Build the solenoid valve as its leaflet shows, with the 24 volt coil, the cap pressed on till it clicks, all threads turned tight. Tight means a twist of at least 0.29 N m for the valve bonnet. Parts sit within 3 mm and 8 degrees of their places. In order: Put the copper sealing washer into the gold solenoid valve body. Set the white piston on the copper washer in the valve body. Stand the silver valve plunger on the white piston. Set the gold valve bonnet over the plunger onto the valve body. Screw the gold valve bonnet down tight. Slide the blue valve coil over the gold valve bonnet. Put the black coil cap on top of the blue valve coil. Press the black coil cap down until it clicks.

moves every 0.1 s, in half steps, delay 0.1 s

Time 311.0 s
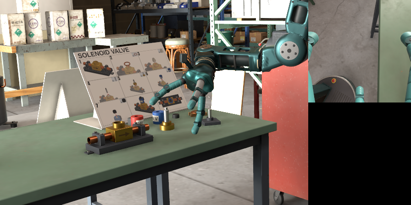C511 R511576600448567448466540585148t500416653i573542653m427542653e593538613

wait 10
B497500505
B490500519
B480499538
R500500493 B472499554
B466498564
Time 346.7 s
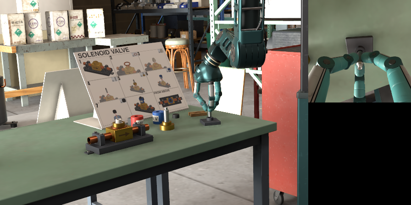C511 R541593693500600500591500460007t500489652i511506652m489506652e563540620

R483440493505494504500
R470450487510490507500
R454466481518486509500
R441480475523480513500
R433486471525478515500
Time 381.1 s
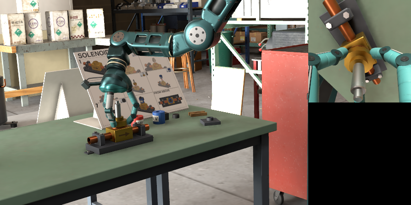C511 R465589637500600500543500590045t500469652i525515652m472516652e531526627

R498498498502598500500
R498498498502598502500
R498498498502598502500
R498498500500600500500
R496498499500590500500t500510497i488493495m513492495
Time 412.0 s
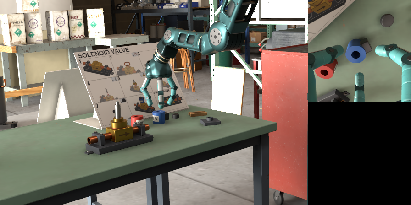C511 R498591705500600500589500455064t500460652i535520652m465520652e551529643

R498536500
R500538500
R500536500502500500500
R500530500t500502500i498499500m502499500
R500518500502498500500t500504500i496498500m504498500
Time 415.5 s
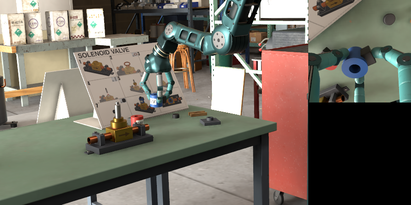C511 R496584702496600506592506461046t500470652i528516652m473516652e553531639

R480462453522472515500i488492495m512491495
R478462453522472517500i488491496m512490495
R478462453522472517500i488491496m512490495
R478462453522472517500i488491496m512490495
R480464453522472515500i488491495m512490495
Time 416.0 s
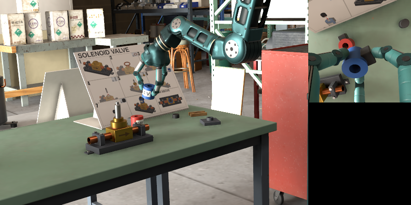C511 R491575692481596521596523485046t500470652i528516652m473516652e560537626

R480464453522472515500i488491495m512490495
R480464453522472515500i488491495m512490495
R480464455522472517500i488491495m512490495
R480466455520470515500i488491496m512490495
R480468455517470510500i488491496m512490495
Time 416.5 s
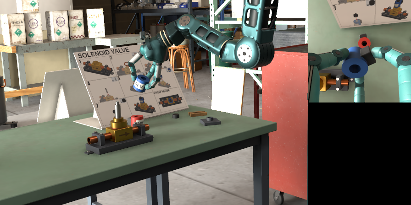C511 R484564679459585534591537518045t500470652i528516652m473516652e567539616

R478474455514470504500i488491496m512490495
R477480457508472497500i488491495m512490495
R477488457503472490500i488491495m512490495
R475492456498472484500i488491495m512489495
R475496458497472477500i488491495m512489495
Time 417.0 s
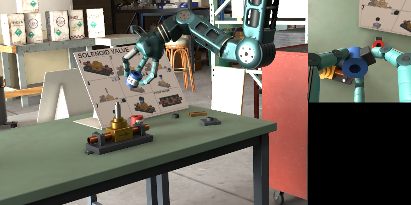C511 R479559668452582530584534542045t500470652i528516652m473516652e567539615

R475500458495470473500i488491495m512489495
R477500459493472473500i488491495m512489495
R475500456491472473500i488491495m512489495
R475500456493472473500i488491495m512489495
R475500456493470473500i488491495m512489495
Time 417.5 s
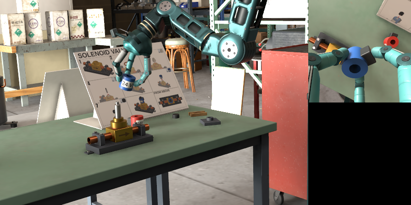C511 R473560656467593515576517563045t500470652i528516652m473516652e555537622

R475500456493472473500i488491495m511489495
R475500456493472473500i488491495m511489495
R475500456493472473500i488491495m511489495
R475500458493472473500i489491495m511489495
R479502463495476477500i489491495m511489495
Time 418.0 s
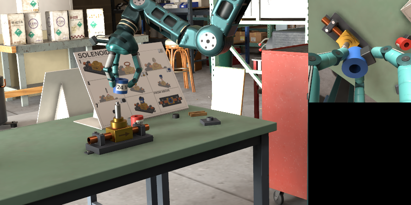C511 R468560646486599505562505578045t500470652i528516652m473516652e539530627

R482504469496480481500i489491496m511489495
R490512481498488488500t500510497i489491496m511489495
R497518492497494496500i489491496m511489495
R500514498498498500500i489491495m511489495
Rt500510496i489491495m511489495
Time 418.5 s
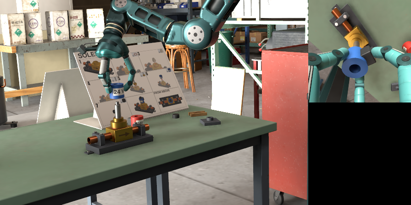C511 R464563639500600501550499587046t500470652i528516652m473516652e530525628

Ri489491495m511489495
Ri489491496m511488495
R500500500i489491496m511488495
R500504500i489491496m511488495
R500508500500498500500i489491496m511488495
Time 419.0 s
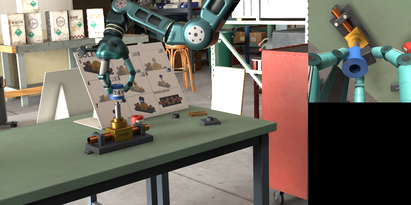C511 R464564639500600501550499587045t500470652i528516652m473516652e530525628

R500510500i489491496m511488495
R500510500502498498500i489491496m511488495
R500510500502498498500i489491496m511488495
R500510500i489491496m511488495
R500510500500496500500i489491496m511488495
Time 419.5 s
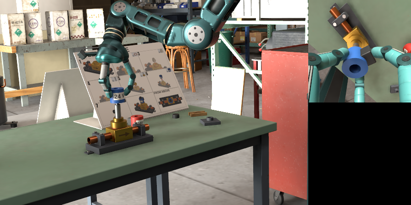C511 R464567639501600502548498588045t500470652i528516652m473516652e530525627

R500510500i489491496m511488495
R500510500500496502500i489491496m511488495
R500510500i489491496m511488495
R500512500500496500500i489491496m511488495
R500510500i489491496m511488495
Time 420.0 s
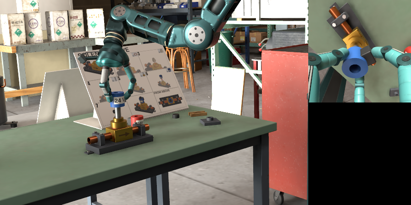C511 R464570639500600501546499589045t500470652i528516652m473516652e531525627

R500510500500496500500i489491496m511488495
R500510500i489491496m511488495
R500510500500496500500i489491496m511488495
R500510500500496500500i490491496m511488495
R500510500500496500500i490491496m511488495
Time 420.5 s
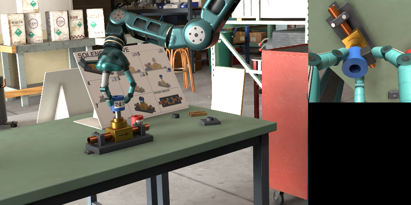C511 R464573639501600502542498591045t500470652i528516652m473516652e531525627

R500510500i490491496m511488495
R500510500500498500500i490491496m511488495
R500512500500496500500i490491496m511488495
R500510500500496500500i490491496m511488495
R500510500500496500500i490491496m511488495
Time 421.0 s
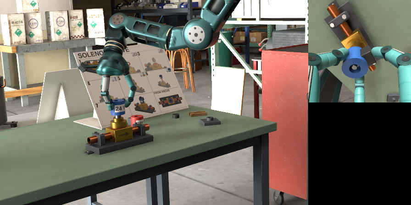C511 R464576639501600501540498592045t500470652i528516652m473516652e530525627

R500512500i490491496m511488495
R500510500500496500500i490491496m511488495
R502506500t500511496i490491496m511488495
Ri490491496m511488495
Ri490491496m510488495
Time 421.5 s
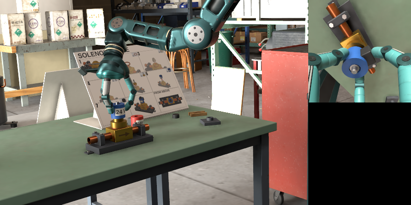C511 R464579639501600502537498593045t500470652i528516652m473516652e530525627

R500498500i490491496m510488495
Rt500508497i493493497m508491496
Rt500503499i497498499m503497499
Rt500499500i501500500m499500500
Rt500499500
Rt500498500i501501500m499501500
Rt500498500i502501500m498501500
Rt500496500i504502500m496502500
hold
Rt500497500i502501500
hold
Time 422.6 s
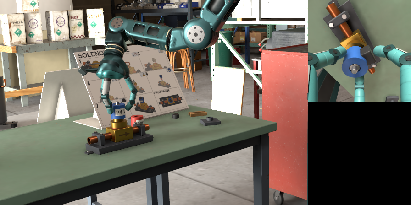C511 R464579639501600502537498593056t500465652i532519653m468519653e530525627

R500498500
R500484500t500499501
R500466500t500502501i497498500m503498500
R502448502498502502500t500507500i492496500m508496500
R503438506497504504500t500506500i495497500m505497500
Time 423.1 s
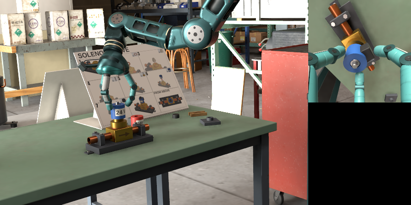C511 R464575639500600502537498593058t500463653i532519653m468519653e530525628

R505446521499510510500t500506500i495497500m505497500
R507464535502518516500t500501499i498499499m502499499
R512478548503526521500t500505499i493496498m507496498
R513478554505530523500t500501500i498499500m502499500
R515480556505532525500t500505499i495497498m505497498
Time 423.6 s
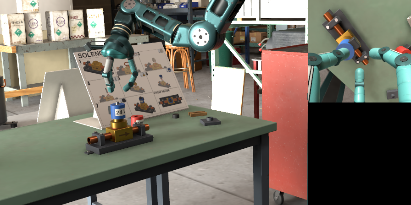C511 R465563647488599503550504586037t500472652i523513652m477513652e535527629

R513480554507530527500t500500501i501501501m499501501
R513480554507530527500
R513480556507530525500
R513480556505532525500
R513480556505532525500
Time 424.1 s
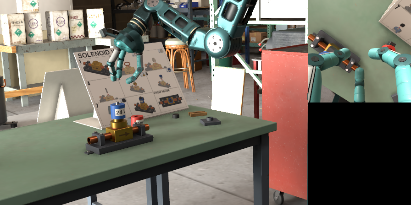C511 R468558660469594512568513572037t500473653i523513652m477514652e546532629

R513480556507532527500
R513480556507530527500
R513482554507530525500
R513484554505530523500
R519494555502530518500
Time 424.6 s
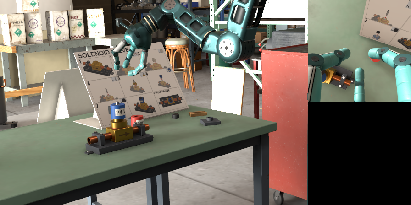C511 R470553675454585527581527552038t500473653i523514652m476514652e555536627

R525506556498530512500
R535524557493528505500
R541540558488526496500
R551554559481526489500
R555564558478524483500
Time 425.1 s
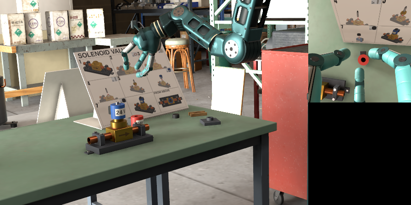C511 R479558691457583535590535526038t500473653i523514652m476514652e559537626

R561572558476522481500
R561574560475522478500
R561576560475524478500
R561576560475524478500
R563576559475524478500
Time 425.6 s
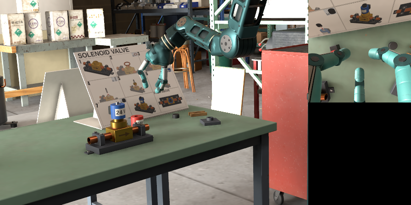C511 R495577706479595522598522500038t500473653i523514652m476514652e558534635

R561574558475522478500
R555568556476520481500
R548558549480518483500
R536544535485514488500
R525530522491508491500
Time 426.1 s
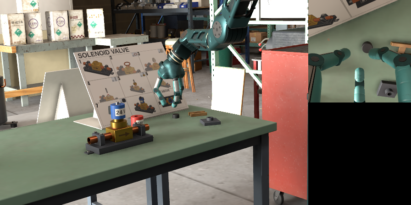C511 R509594719497600503598503480038t500473653i523514652m476514652e554524653

R513514510497504496500
R506504503
hold
hold
hold
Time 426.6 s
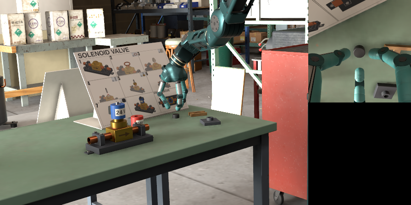C511 R512597721500600500597500477038t500473653i523514652m476514652e553520659

hold
R498502500
R498502500
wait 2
R500510500
R500520500
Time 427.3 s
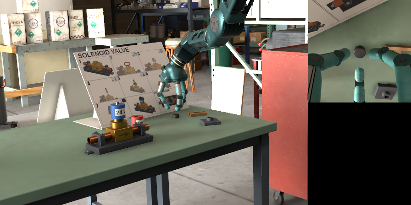C511 R512597721500600500597500477038t500473653i523514652m476514652e553520659

R500528500
R500528500
R500526500
R500522500t500504500i498499500m502499500
R500512500500498500500t500506500i496497500m504497500
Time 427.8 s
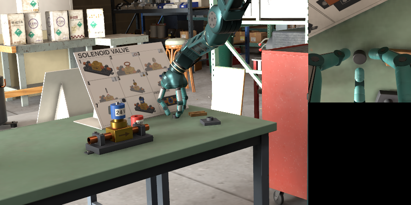C511 R512604721500600500597500477038t500473653i523514652m476514652e552516662

Rt500506500
Rt500506500i496497500m504497500
R500502500500502500500t500506500i496497500m504497500
Rt500506500i495497500m504497500
Rt500501500i495497500m501500500
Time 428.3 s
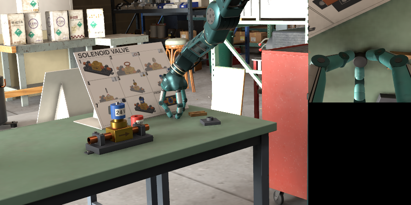C511 R512605721500600500597500478024t500481653i518511653m481511653e551514664

Rt500504498i496498498m505497498
Rt500507496i492496495m509495495
R500500498t500510495i489494494m513493494
R500486498m512493494
R500468500
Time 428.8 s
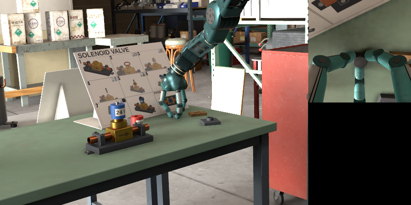C511 R512605721500600500597500477021t500483652i517510652m482510652e551514664

R500446498
R497434494502498502500
R491436479505496505500
R483446463511492509500
R473458444518488515500
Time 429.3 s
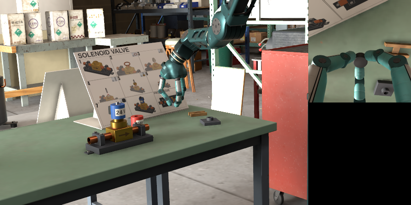C511 R511594720499600501598502478021t500483652i516510652m482510652e555523655

R463466431524484519500
R460470422525480522500
R460470424527480524500
R462470424527482524500
R460470424525482522500
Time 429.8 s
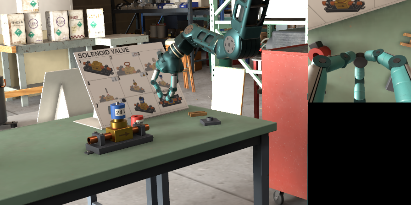C511 R502583704480596521598521494021t500483652i516510652m482510652e561535632

R460470424525482522500
R459472426525480522500
R461474426520480517500
R459476428513480510500
R459478428506480501500
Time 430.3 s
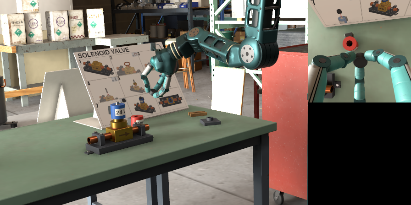C511 R492575685460584536592537516021t500483652i516510652m482510652e570540614

R459480430501480492500
R459482432494480483500
R457484432487480478500
R457486432483480474500
R459486432484480472500
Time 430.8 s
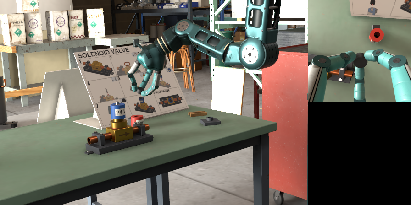C511 R481570666462588528590529532021t500483652i516510652m482510652e568540614

R459486432484480470500
R459484432484480470500
R457484430484480470500
R459486432484480472500
R463488441485482474500
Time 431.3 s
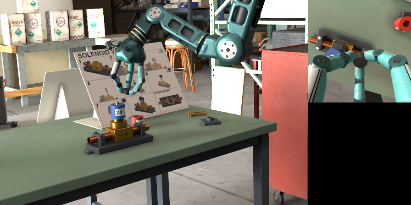C511 R471567648483598510589511545021t500483652i516510652m482510652e551536621

R468492451486484480500
R480500467492490487500
R490508483495494493500i489495495
Ri489495495
Rt500508497i489495495
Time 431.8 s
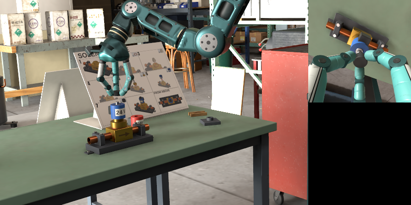C511 R465566637498600501584501554021t500483652i516510652m482510652e538530623

R500500500i489495495m512493494
Ri489495495
R500502500i489495495
R500506500i489495495
R500510500502500498500i489495495
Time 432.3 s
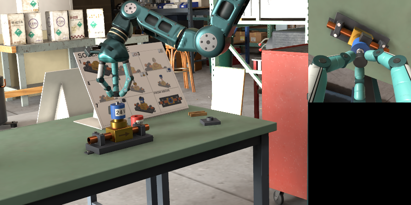C511 R465566637499600500584501555021t500483653i516509652m482510652e538530623

R500512500i489495495
R500512500i489495495
R500512500502500500500i489495495
R500512500i489495495
R500512500i489495495
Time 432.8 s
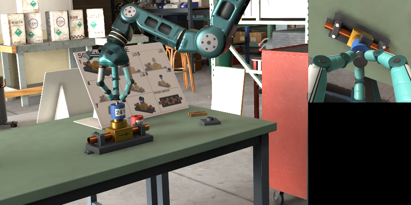C511 R465569637500600501584500555021t500483653i516509652m482510652e538531622

R500510500i489495495
R500510500i489495495
R500510500i489495495
Ri489496495m511493494
Ri489496495m511493494
